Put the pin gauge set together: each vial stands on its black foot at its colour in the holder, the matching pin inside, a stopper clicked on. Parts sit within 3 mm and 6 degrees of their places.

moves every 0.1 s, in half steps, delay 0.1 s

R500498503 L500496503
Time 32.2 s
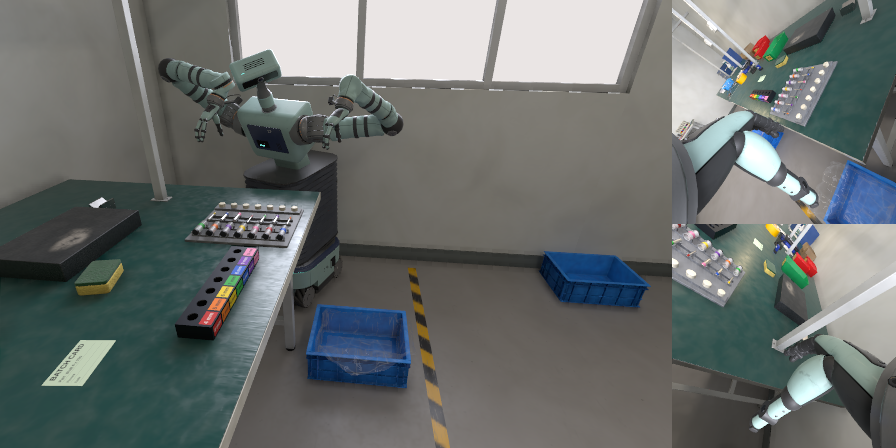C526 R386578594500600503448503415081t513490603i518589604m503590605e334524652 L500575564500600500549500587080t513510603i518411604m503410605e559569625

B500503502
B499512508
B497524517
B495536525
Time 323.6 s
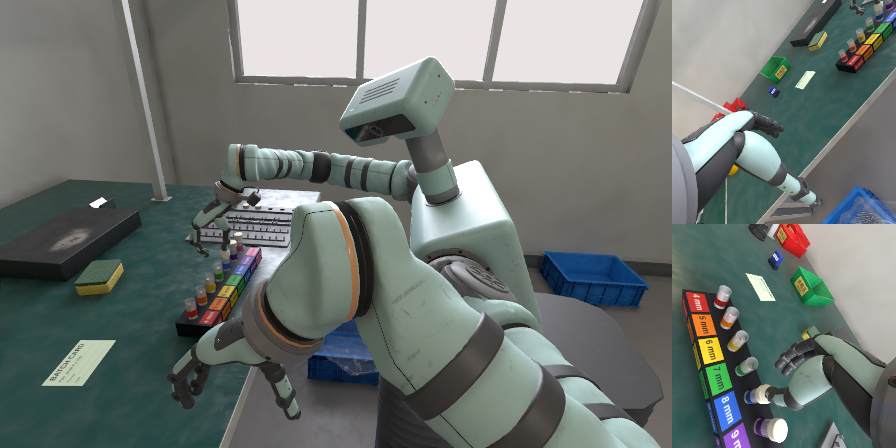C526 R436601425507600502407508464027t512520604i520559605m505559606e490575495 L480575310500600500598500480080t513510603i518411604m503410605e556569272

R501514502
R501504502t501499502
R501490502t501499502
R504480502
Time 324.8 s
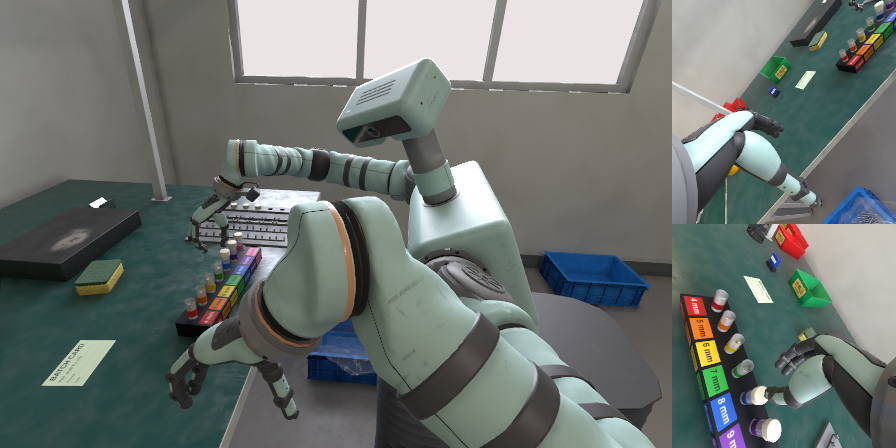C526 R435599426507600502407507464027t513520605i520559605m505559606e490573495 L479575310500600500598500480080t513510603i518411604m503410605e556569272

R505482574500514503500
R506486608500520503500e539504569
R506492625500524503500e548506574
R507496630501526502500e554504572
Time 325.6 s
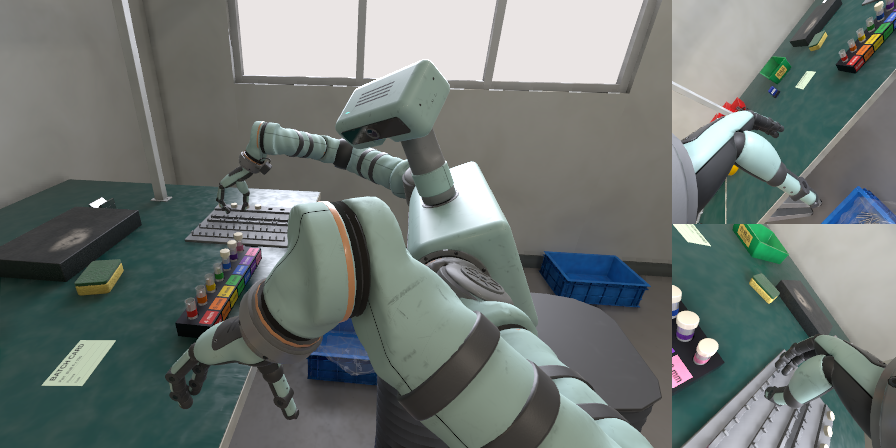C526 R437596473503600500400503494027t513520605i520559605m505559606e510573521 L479575310500600500598500480080t513510603i518411604m503410605e556570272

R505512631501526502500
R507516630501524502500
R507522627501524502500
R505528621502524503500
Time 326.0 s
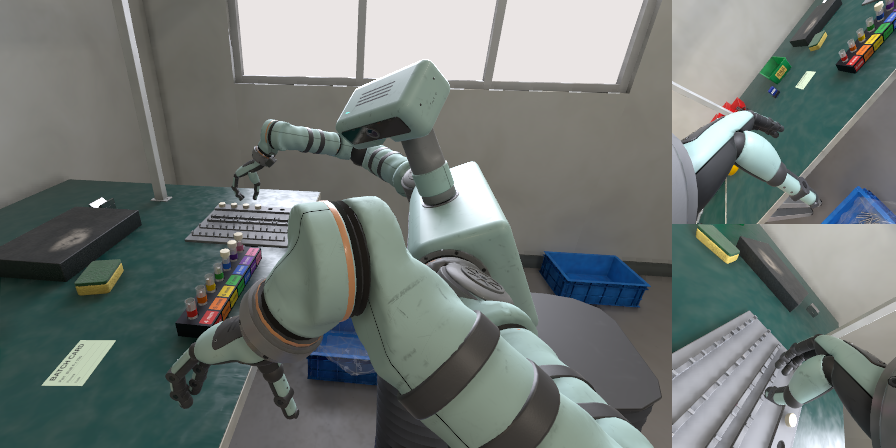C526 R439600501502600500401502513027t513520605i520559605m505559606e524573531 L479575310500600500598500480080t513510603i518411604m503410605e556570272

R505534601502520503500
R505536576501516502500
R502528543
R502520516
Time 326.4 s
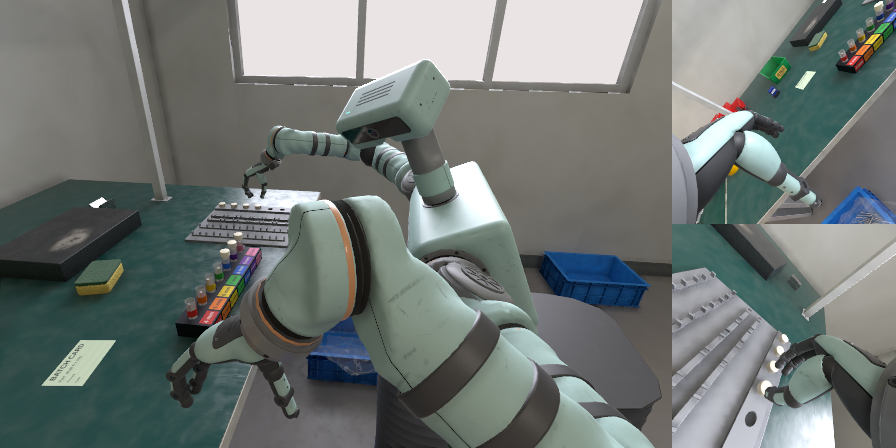C526 R440608522500600500404500527027t512520605i520559605m505559606e533574535 L479575310500600500598500480080t513510603i518411604m503410605e556569272

R502510503501502502500
hold
hold
hold
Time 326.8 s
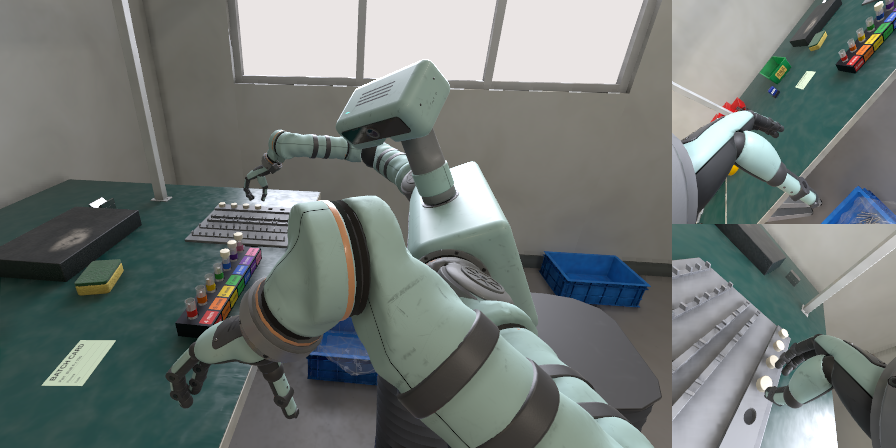C526 R440610523500600501404500528027t512520605i520559605m505559606e534575535 L479575310500600500598500480080t513510603i518411604m503410605e556569272

hold
hold
R500496497
hold
R502498499
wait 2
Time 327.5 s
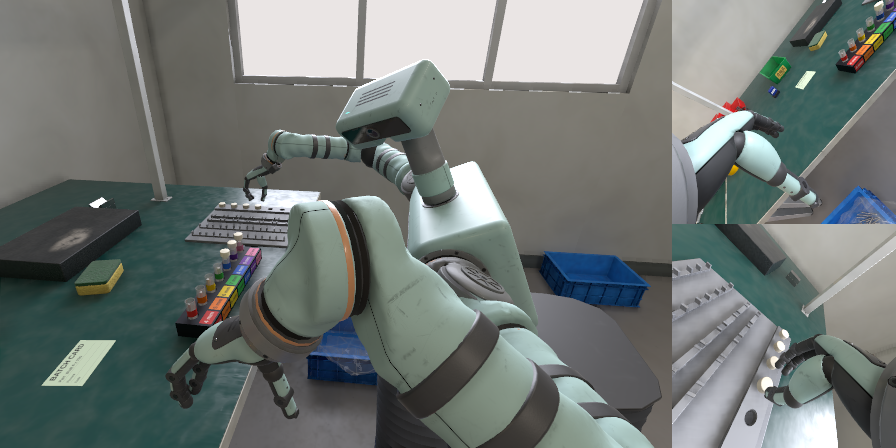C526 R439610522500600501404500528027t512520605i520559605m505559606e534575535 L479575310500600500598500480080t513510603i518411604m503410605e556569272

R504510499
R504522499
R503522500
R503518500497500500500
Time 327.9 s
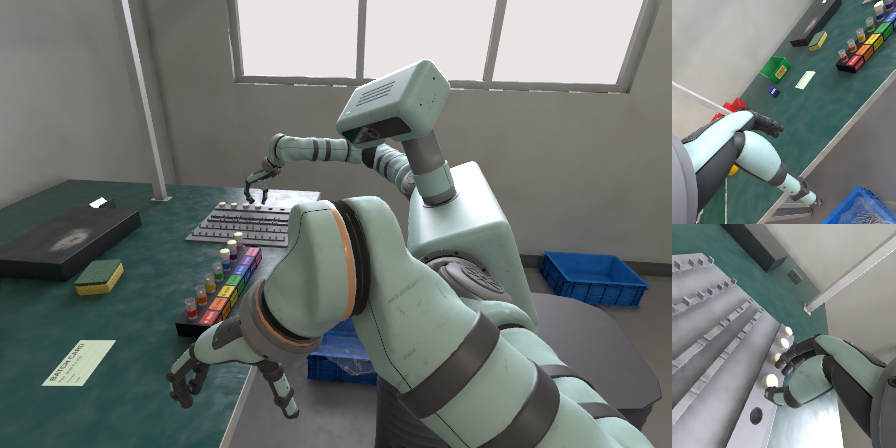C526 R440613522500600501404500528027t512520605i520559605m505559606e534576535 L479575310500600500598500480080t513510603i518411604m503410605e556569272

R503514500
R503508500
hold
hold
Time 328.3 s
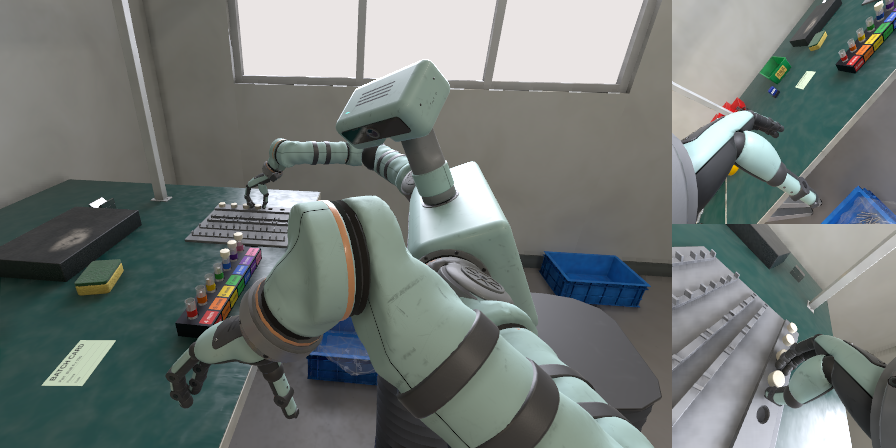C526 R440616522500600499404500528027t512520605i520559605m505559606e534578536 L479575310500600500598500480080t513510603i518411604m503410605e556569272

Rt500503500i500498500m500497500
Rt500505500i500496500m500494500
Rt500505500i500496500
Rt500505500i500496500m500494500
Rt500505500i500496500m500494500
Rt500500499i500496500m500499499
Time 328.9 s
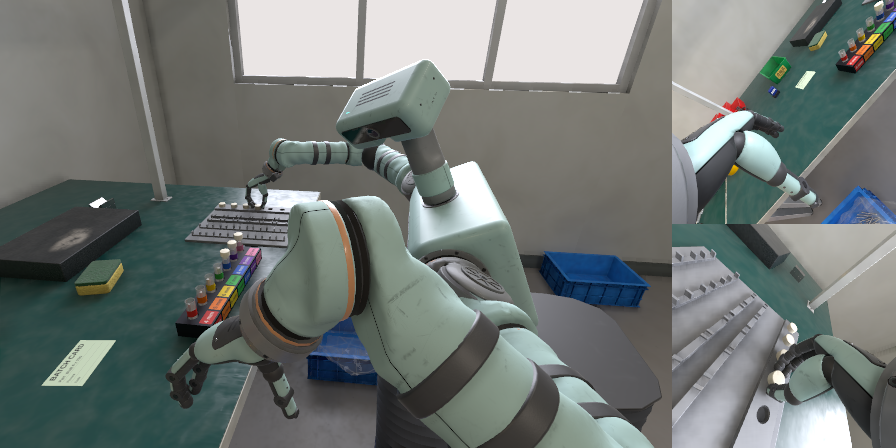C526 R440616522500600499404500528018t513524605i520555605m505554606e534578536 L479575310500600500598500480080t513510603i518411604m503410605e556569272

Rt500499499i500495500m500500499
Rt500503499i499500500m500497499
Rt501509498i499499499m500494498
Rt501513497i499497499m500493498
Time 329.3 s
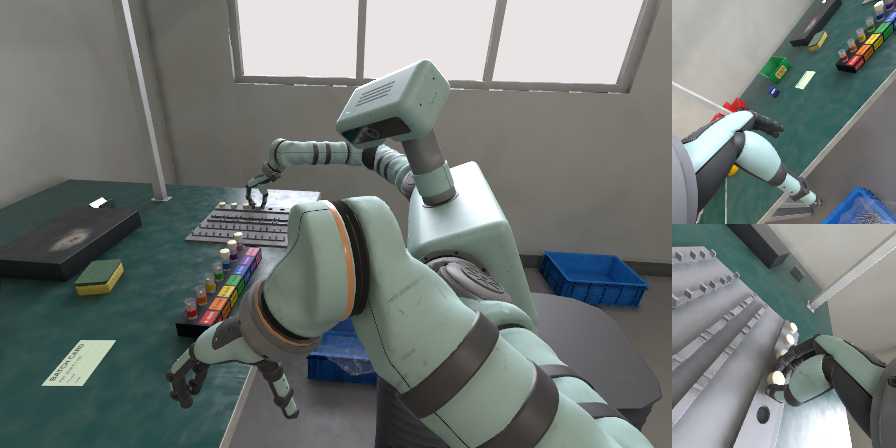C526 R440616522500600499404500528017t513523604i520552606m505553605e534578536 L479575310500600500598500480080t513510603i518411604m503410605e556569272

hold
Ri499496499
R502494499i499495498
R500480497m500493497
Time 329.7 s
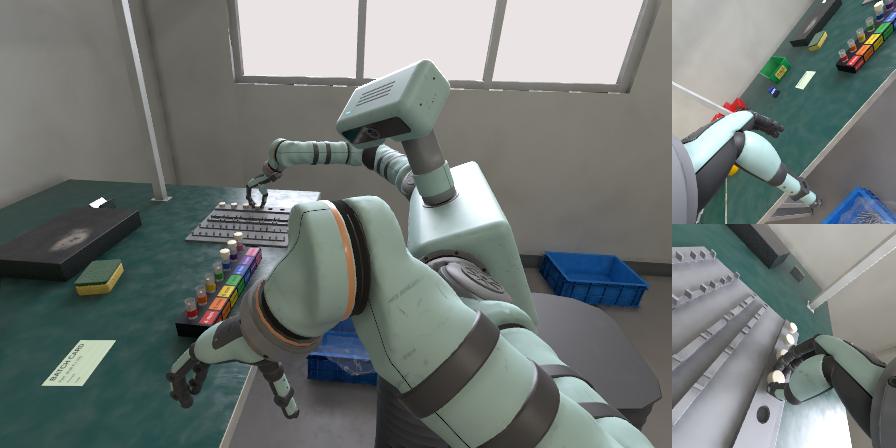C526 R440616522500600499404500528014t513526604i520553605m505553606e534578536 L479575310500600500598500480080t513510603i518411604m503410605e556569272

R502460489500496500500t500511497
R502440456500490500500t500512497
R503426420500484500500
R503432393500478500500
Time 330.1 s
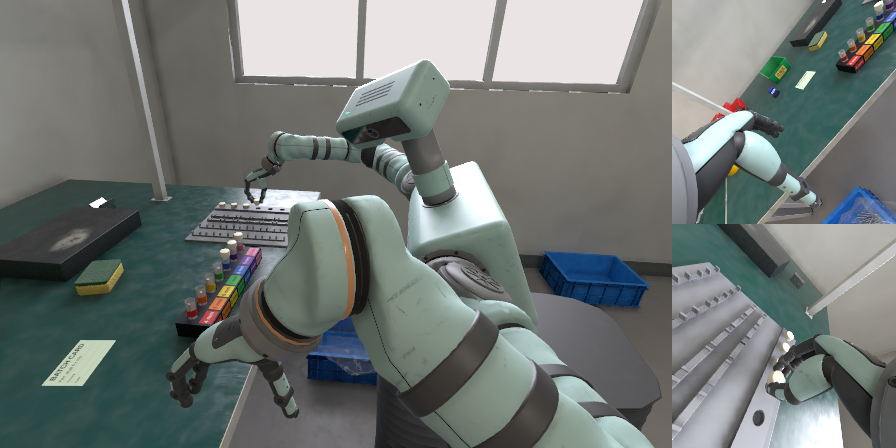C526 R440609518500600499403500524014t513526604i520552605m506552606e533575535 L479575310500600500598500480080t513510603i518411604m503410605e556569272

R503444380500476500500t501513496m499492497
R504456375500474500500t501515496i499495499
R504462372500474500500
R503468370498474501500i499494498
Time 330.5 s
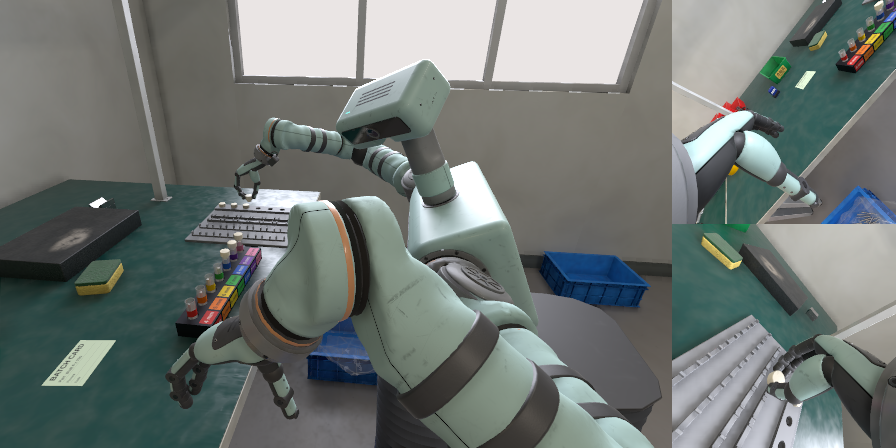C526 R440597492500600500400500507014t513526605i520552605m505552606e523573530 L479575310500600500598500480080t513510603i518411604m503410605e556569272

R503472370497472500500
R503478370499472498500
R503484370500472500500
R503488370498472501500
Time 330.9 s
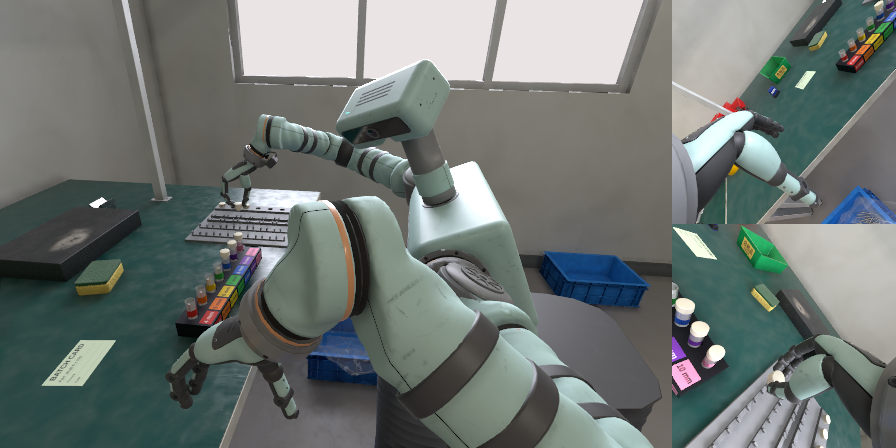C526 R440591463501600500401501486014t513526605i520552605m505552606e509571520 L479575310500600500598500480080t513510603i518411604m503410605e556569272

R504494368497474500500
R505504369497474500500
R502514376498474501500
R504530398498478501500
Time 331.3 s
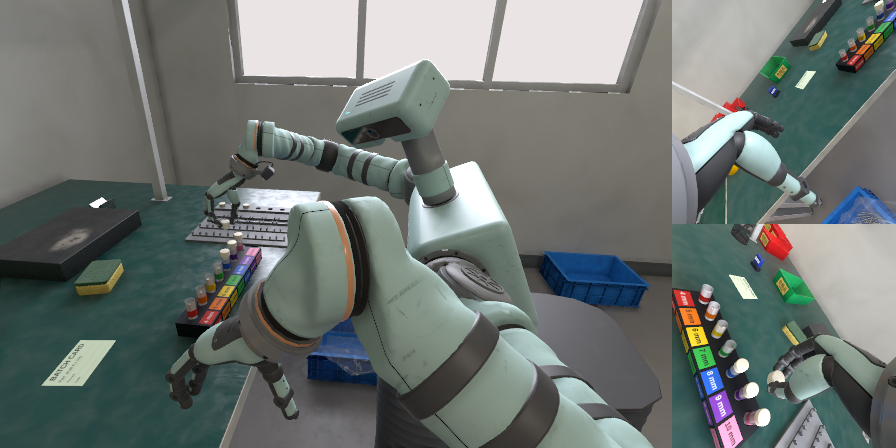C526 R440590434501600500406501466014t513526605i520552605m505552606e495570504 L479575310500600500598500480080t513510603i518411604m503410605e556569272

R503540428498484501500
R503536463498492501500
R502524489
R503510500
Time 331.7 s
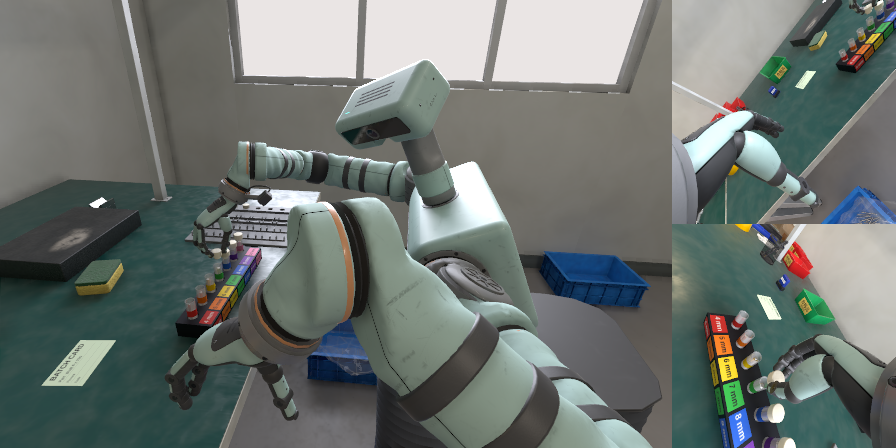C526 R440598417501600500411501455014t513526605i520552605m505552606e489575493 L479575310500600500598500480080t513510603i518411604m503410605e556569272

hold
hold
hold
hold
hold
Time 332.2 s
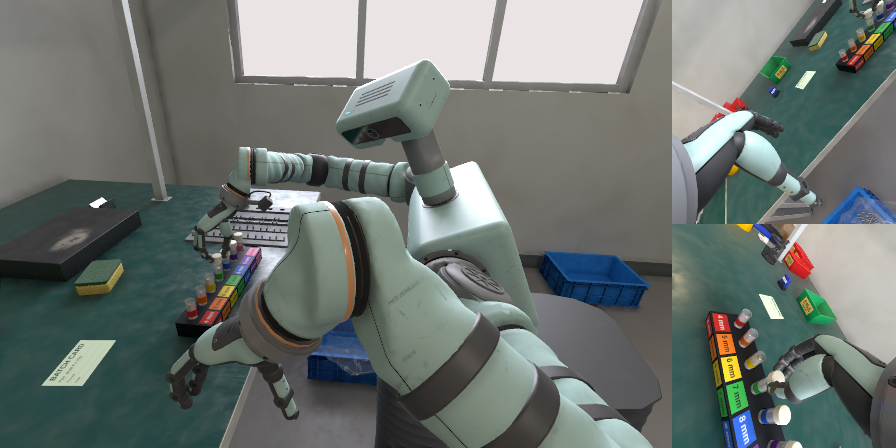C526 R440600417500600500411500455014t513526605i520552605m505552606e489576493 L479575310500600500598500480080t513510603i518411604m503410605e556569272

R502496503
hold
R502498503
Rt500514495
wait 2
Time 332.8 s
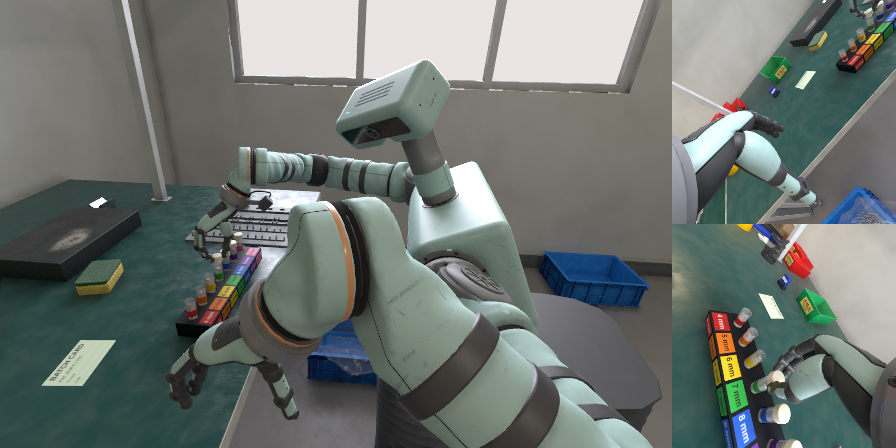C526 R440600417500600500411500455014t513526605i520552605m505552606e489576493 L479575310500600500598500480080t513510603i518411604m503410605e556569272

R501500502
R500506503501500502500
R500504503
hold
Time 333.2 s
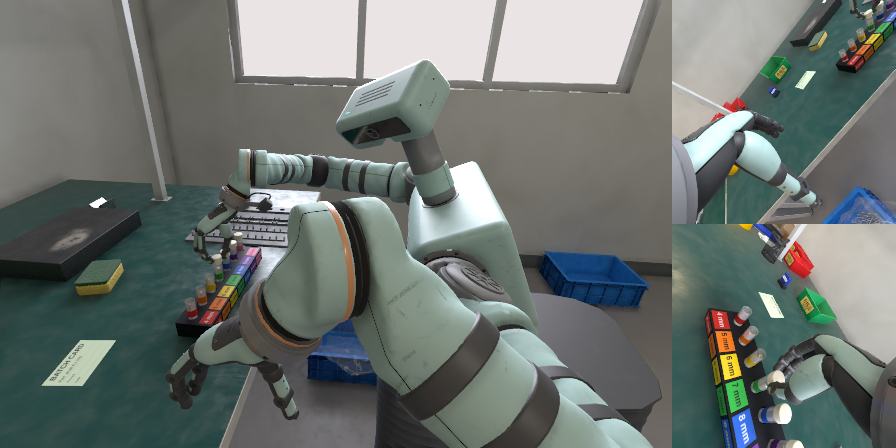C526 R439601417500600500411500455014t512526604i520552605m505552606e489577493 L479575310500600500598500480080t513510603i518411604m503410605e556569272

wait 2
R503496500501500502500
R502496499
R502498499501500502500
hold
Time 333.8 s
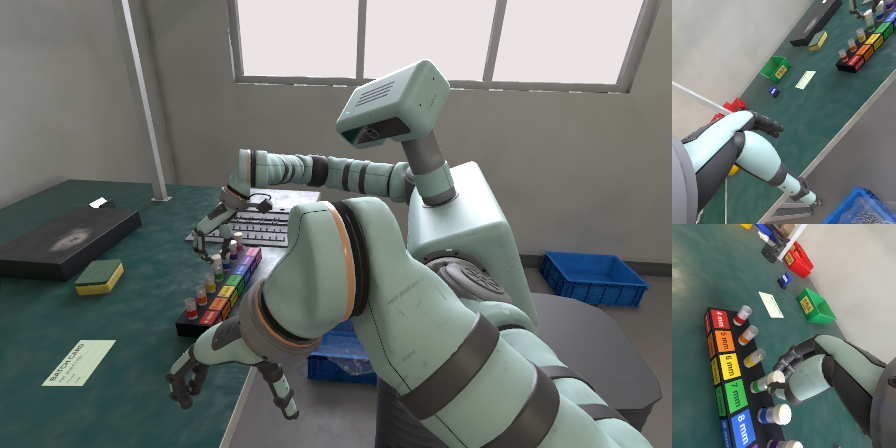C526 R439601417499600501411500455014t512526604i520552605m505552606e489577493 L479575310500600500598500480080t513510603i518411604m503410605e556569272

hold
R502496503
hold
hold
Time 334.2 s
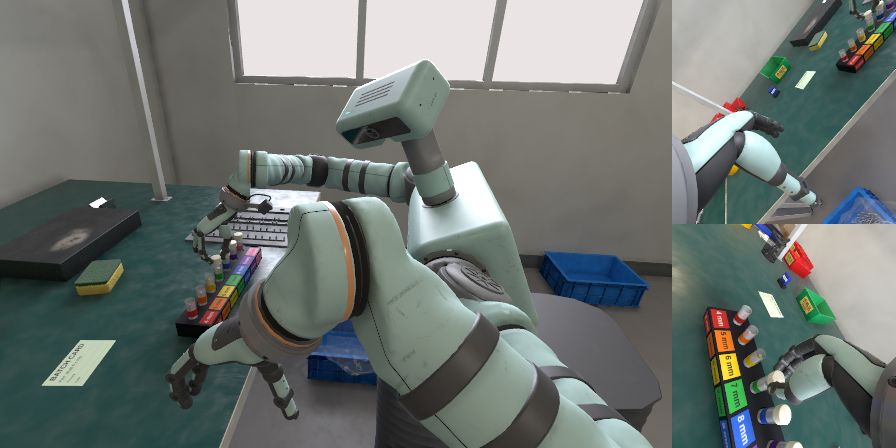C526 R439601417499600501411500455014t512526604i520552605m505552606e489577493 L479575310500600500598500480080t513510603i518411604m503410605e556569272

R504500502
hold
R501500502
R501502502
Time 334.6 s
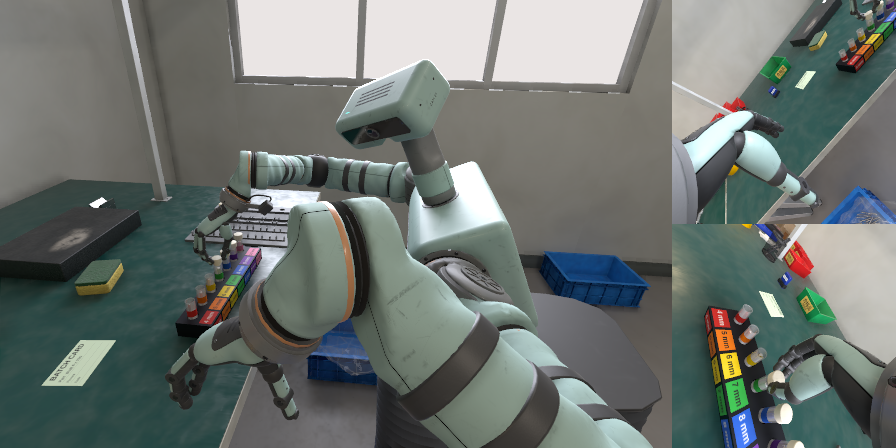C526 R439602417499600501411500455014t512526604i520552605m505552606e489577493 L479575310500600500598500480080t513510603i518411604m503410605e556569272

R503502500
hold
hold
R502500503t500510497i500495499m500494498
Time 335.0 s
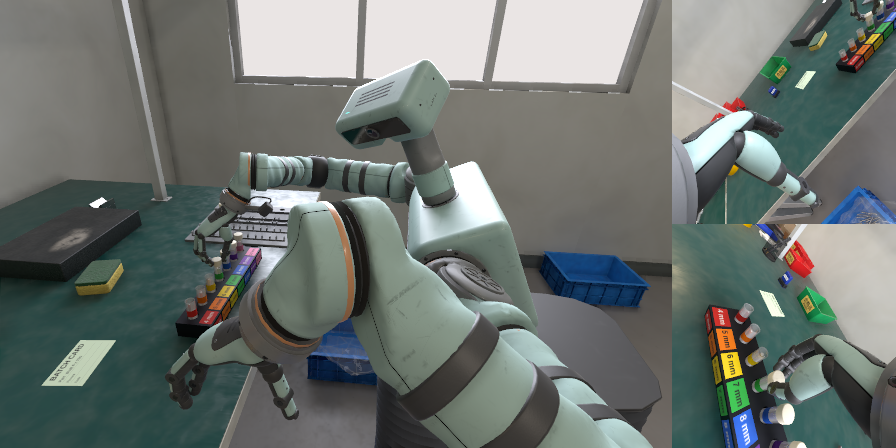C526 R439603417499600501411500455014t512526604i520552605m505552606e489578493 L479575310500600500598500480080t513510603i518411604m503410605e556569272

R502502503t500503499i500498499m500498499
Rt500499500i500501500m500501500
Rt500499500i499502500m500501500
R501492502t500499500i499502500m500502500
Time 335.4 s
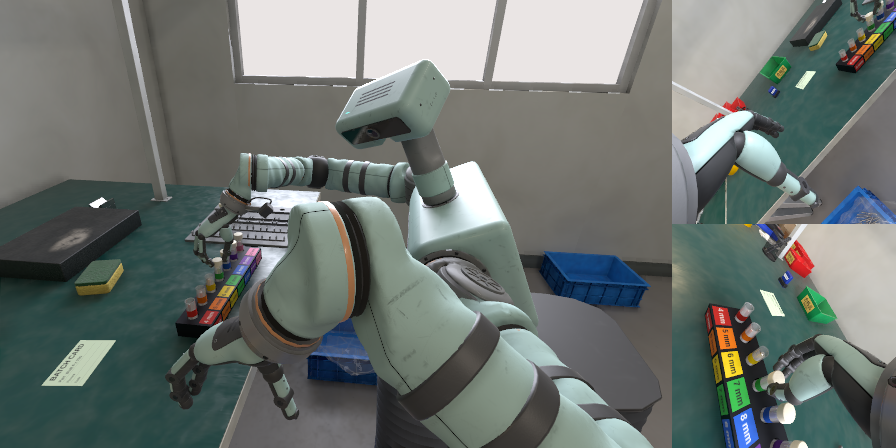C526 R439603417499600501411500455016t512525605i520553605m505554606e489578493 L479575310500600500598500480080t513510603i518411604m503410605e556569272

R501484502t500498500i500503500m500502500
R503482500t500495500i500506500m500506500
R502484499499500498500m500505499
R495486496499498496500i500502500
